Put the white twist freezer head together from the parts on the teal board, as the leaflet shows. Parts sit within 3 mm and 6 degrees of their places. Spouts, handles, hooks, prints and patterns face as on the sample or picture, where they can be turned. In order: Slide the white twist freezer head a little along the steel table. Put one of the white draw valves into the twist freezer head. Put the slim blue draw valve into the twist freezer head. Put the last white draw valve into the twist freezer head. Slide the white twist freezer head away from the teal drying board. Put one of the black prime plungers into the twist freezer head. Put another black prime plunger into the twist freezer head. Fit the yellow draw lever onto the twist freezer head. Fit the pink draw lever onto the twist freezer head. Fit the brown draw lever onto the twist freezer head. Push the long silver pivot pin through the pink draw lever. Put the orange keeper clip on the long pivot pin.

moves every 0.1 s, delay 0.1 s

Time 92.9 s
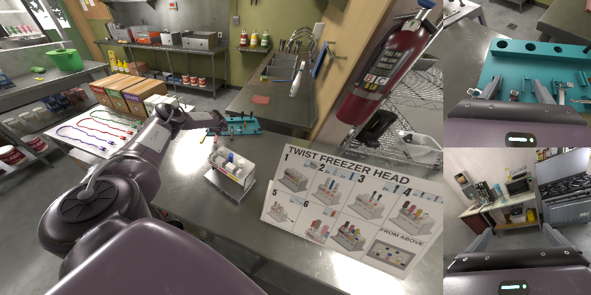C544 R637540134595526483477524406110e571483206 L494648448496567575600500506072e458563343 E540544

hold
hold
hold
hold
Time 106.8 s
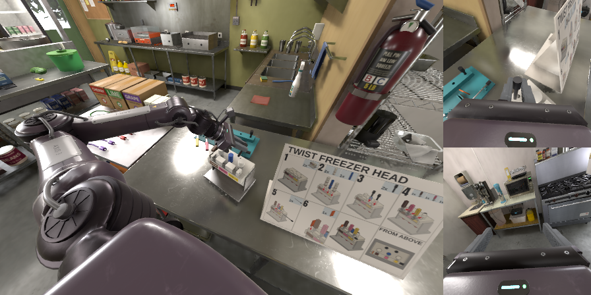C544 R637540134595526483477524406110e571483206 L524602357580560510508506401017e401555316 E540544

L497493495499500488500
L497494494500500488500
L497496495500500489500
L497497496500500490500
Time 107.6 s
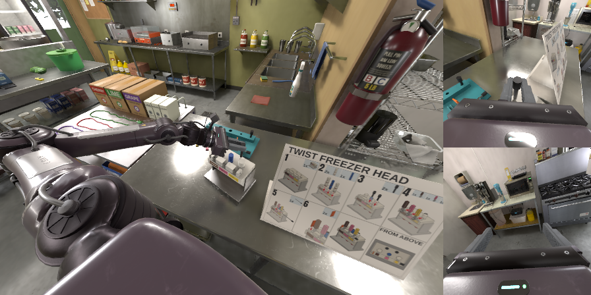C544 R637540134595526483477524406110e571483206 L522599355593536510509503400017e395557307 E540544

hold
L499499499
hold
L499501499
L500504500499500501500
L500507501
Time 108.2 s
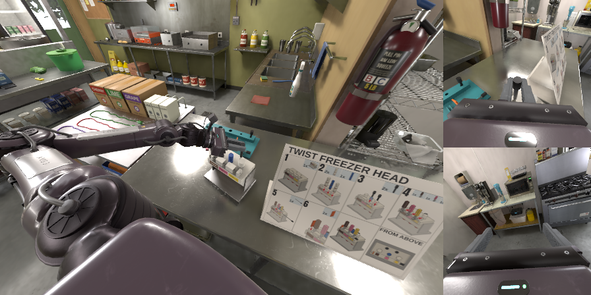C544 R637540134595526483477524406110e571483206 L522599355593535510509502400017e395557307 E540544

L499508502499500501500
L499507502
L499505500500500501500
L499505499
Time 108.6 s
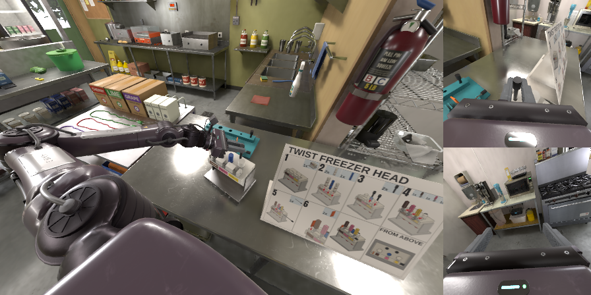C544 R637540134595526483477524406110e571483206 L522603356593536509509501400017e396557308 E540544

L500504498
L500506498
L500506499
hold
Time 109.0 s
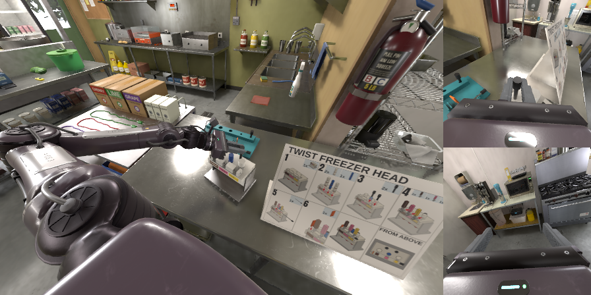C544 R637540134595526483477524406110e571483207 L522604356593536509509502400017e396557309 E540544

hold
hold
L499506500
L499510500
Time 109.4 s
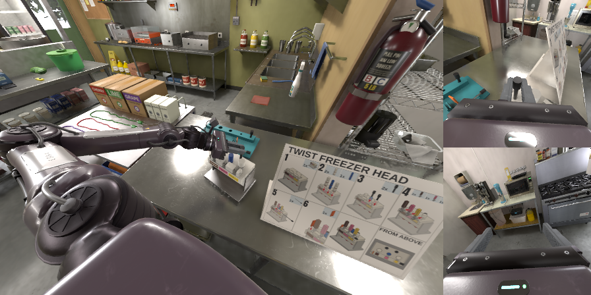C544 R637540134595526483477524406110e571483207 L523604356593536509509501400017e397557310 E540544

L498513500500500500500
L499511500
L499505500
L499499500
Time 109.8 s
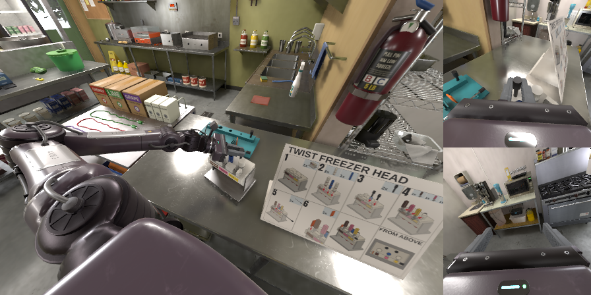C544 R637540134595526483477524406110e571483207 L522607356593535509509501400017e397556311 E540544

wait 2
L499498499
hold
L499498499501500500510
L499498499500500500506
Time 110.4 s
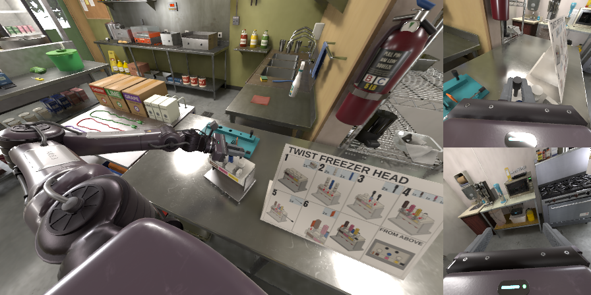C544 R637540134595526483477524406110e571483206 L522607356593536509509501400017e397556310 E540544

hold
hold
L499499499
L500493499
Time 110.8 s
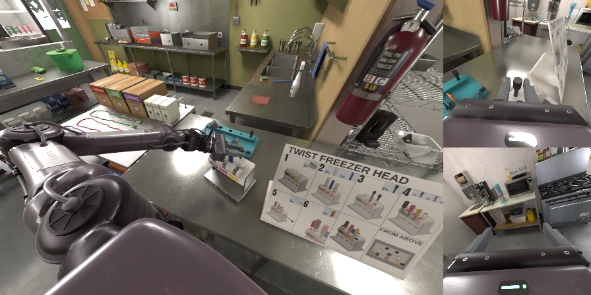C544 R637540134595526483477524406110e571483206 L522607356593536509509501400027e397556310 E540544

L500487499e499504497
L500482498500499502500e496505493
L499480498500499504500
L499486499499498507500
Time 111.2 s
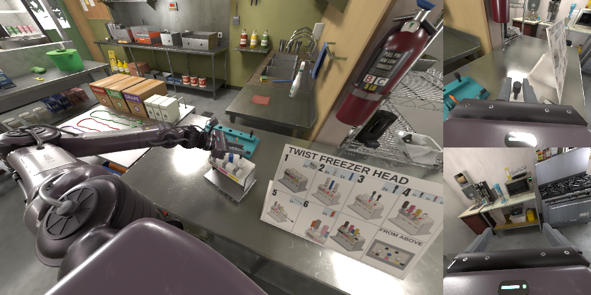C544 R637540134595526483477524406110e571483206 L522601356592538509510501400023e396558307 E540544

L498493499498497510500
L498498499497496513500
L498501499497496515500
L497501498497496516500
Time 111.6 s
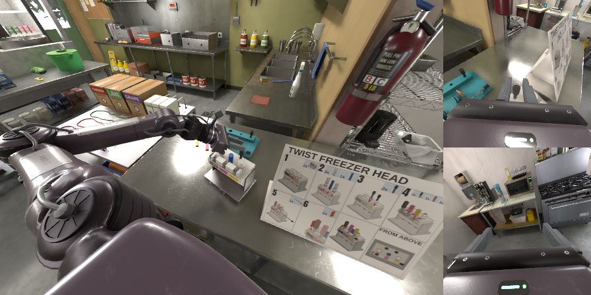C544 R637541134595526483477524406110e571483206 L521599356584553512515499401023e398557311 E540544

L496498498497495517500
L497489498497495515500
L498484499498496513500
L501491500499497510500
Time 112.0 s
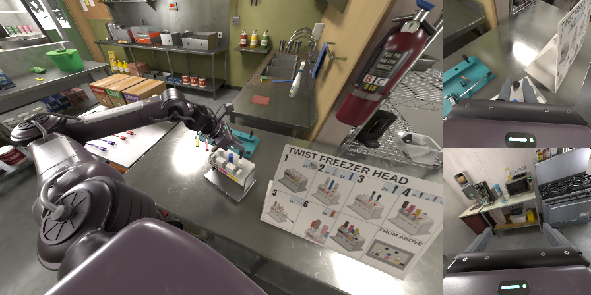C544 R637540134595526483477524406110e571483206 L520596355569571515522499402023e404553319 E540544

L505503500499498506500
L505509500499499503500
L503509500
L501505500
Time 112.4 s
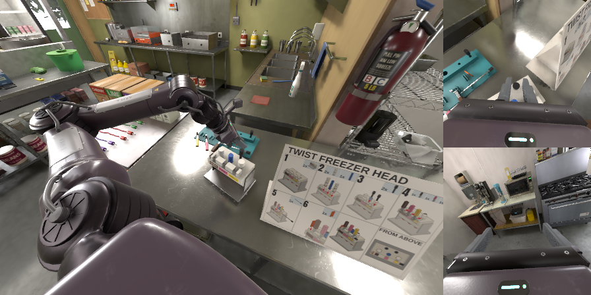C544 R637541134595526483477524406110e571483206 L522597356562577515524500403023e408551323 E540544

hold
hold
hold
hold
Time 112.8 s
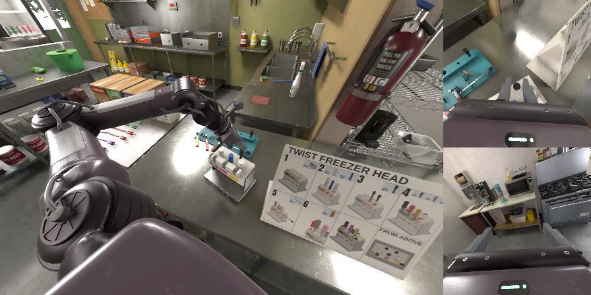C544 R637541134595526483477524406110e571483206 L522599356562577515524500403023e408551324 E540544

hold
L500500499
hold
L500500499
hold
hold
hold
L499499499500500500477
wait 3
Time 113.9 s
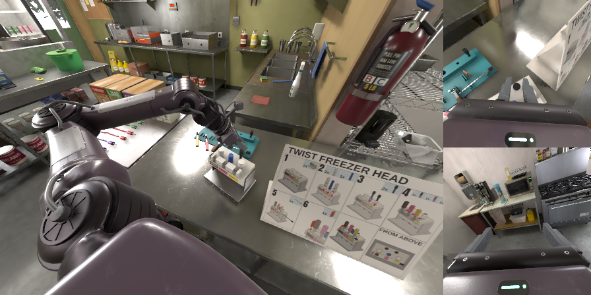C544 R637541134595526483477524406110e571483206 L522599356562577515524500403016e408551324 E540544

hold
hold
L500503498
L500509498
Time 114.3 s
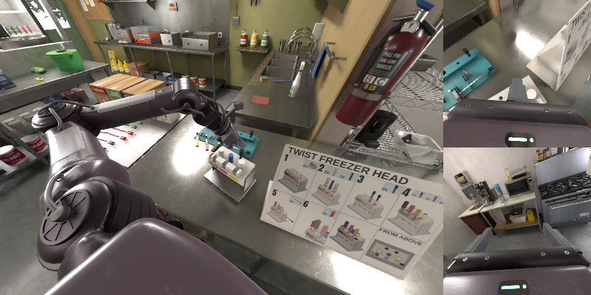C544 R637541134595526483477524406110e571483206 L522599356562577515524500403000e408551324 E540544

L499512499
L499513500
L499513499
L499514498
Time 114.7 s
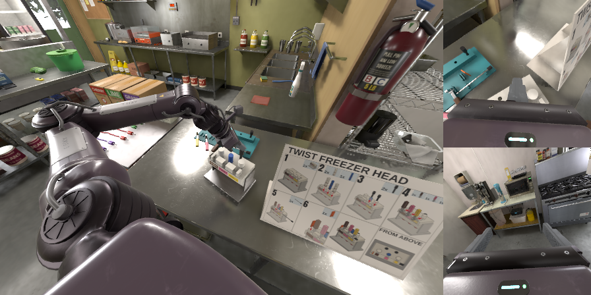C544 R637541134595526483477524406110e571483206 L522603356563576515524500403000e408552324 E540544

L499514499
L499514499
L499514499
L499514499
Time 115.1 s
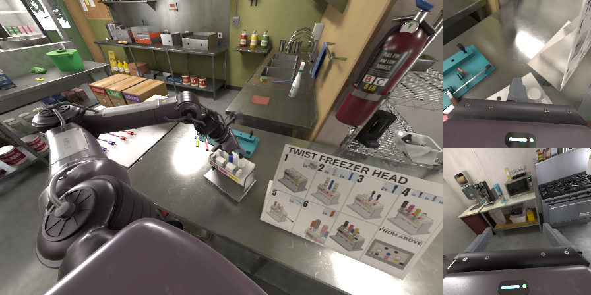C544 R637541134595526483477524406110e571483206 L522608357563576516524500403000e408552324 E540544

L499514498
L499514498
L499515499
L499519499
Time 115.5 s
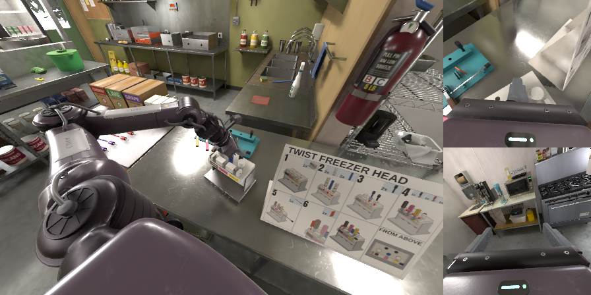C544 R637541134595526483477524406110e571483206 L523611357563576516524500403000e408553324 E540544

L498521499
hold
L499518499
L499512499
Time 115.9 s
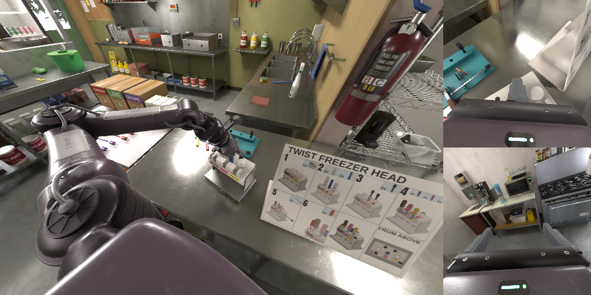C544 R637541134595526483477524406110e572483208 L523611358565574517524501403000e408553324 E540544

L499505499
L499499499
L499493499
L499487498
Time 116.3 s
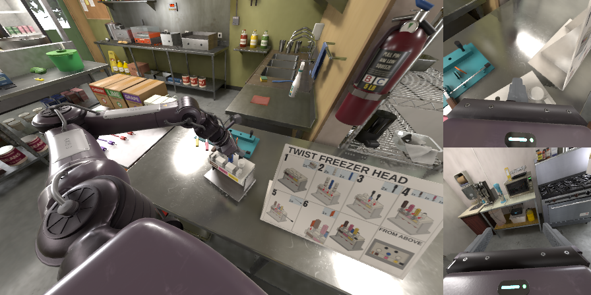C544 R637541134595526483477524406110e571483206 L522611356563576515524500403000e407553323 E540544

L499488497
hold
L500498499
hold
